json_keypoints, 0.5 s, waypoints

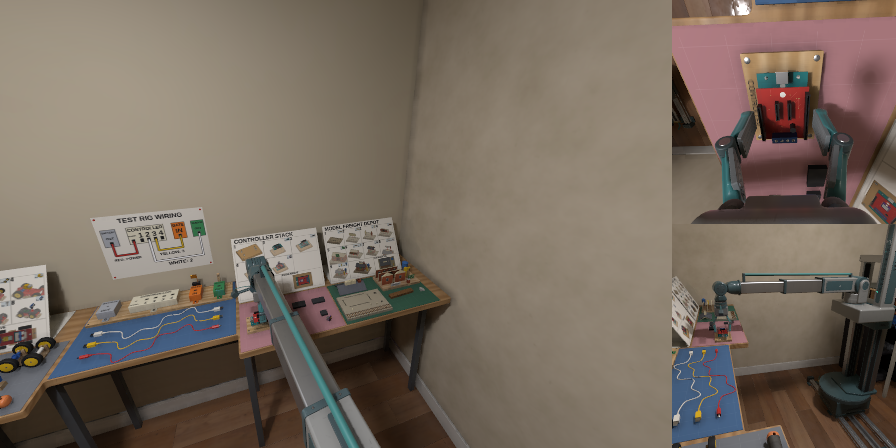R 979 122 853, 0 1 -100, 100 0 0, 64. Base. Camera 42 138 1623, 87 -32 -38, -34 -94 0
{"arm": {"points": [979.2, 120.4, 972.7, 937.2, 121.7, 852.7, 1021.5, 121.3, 852.8]}, "base": [0.0, 0.0, 0.000]}

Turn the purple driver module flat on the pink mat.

{"arm": {"points": [973.4, 83.3, 993.3, 927.3, 84.0, 874.7, 1010.7, 72.2, 872.2]}, "base": [0.0, 0.4, 0.000]}
